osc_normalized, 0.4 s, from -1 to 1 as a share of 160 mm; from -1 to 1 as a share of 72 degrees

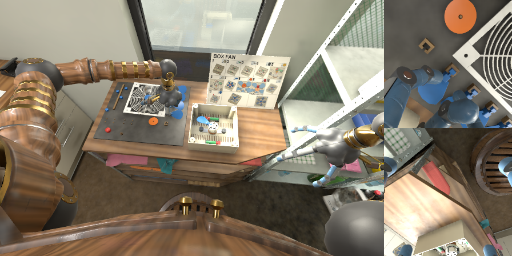R 366 -420 213, 9 15 -99, -25 96 12, 195, tips 0 -110 179, 109 0 179, 0 109 179, -109 0 179. L 639 187 71, 0 9 -100, -1 100 9, 106, tips 0 151 152, 25 0 179, 0 26 114, -25 0 179. Base. Head 6 60. Camera 101 5 820, 49 5 -87, 10 -100 0

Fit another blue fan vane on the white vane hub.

[0.000, 0.000, 0.000, 0.000, 0.000, 0.000, -1.00, 0.000, 0.000, 0.000, 0.000, 0.000, 0.000, 0.000, 0.000, 0.000, 0.000, 0.000, 0.000, 0.003, 0.003, -0.088, 0.000, 0.000, -0.004, -0.08, 0.000, 0.000, 0.000, 0.000, 0.000, 0.000, 0.000, 0.000, 0.000, 0.000, 0.000, 0.000, 0.000, 0.000, 0.000, 0.000, 0.000]
